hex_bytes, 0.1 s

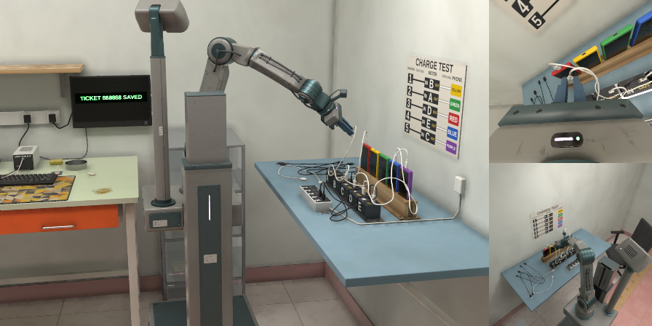R 385 444 2160, 70 68 24, -9 41 -91, 11. Base. Camera 670, 0 25 97, 100 0 0

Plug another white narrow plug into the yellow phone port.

87983B85B7D285A6D8FFF800800800
